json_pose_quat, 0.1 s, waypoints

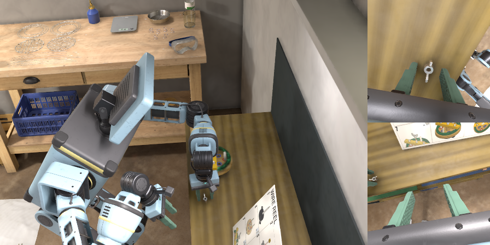R 454 -246 197, 49 13 -87, 26 -97 0, 54. L 505 13 25, 0 0 -100, -92 -40 0, 42. Camera 802 -1116 1375, -24 74 -63, 96 26 -6
{"right": {"position": [0.454, -0.246, 0.197], "rotation": [0.032, -0.958, -0.125, -0.258], "gripper": 0.054}, "left": {"position": [0.505, 0.013, 0.025], "rotation": [0.001, -0.837, 0.547, -0.001], "gripper": 0.042}}

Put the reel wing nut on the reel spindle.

{"left": {"position": [0.505, 0.013, 0.016], "rotation": [0.001, -0.835, 0.550, -0.002]}}
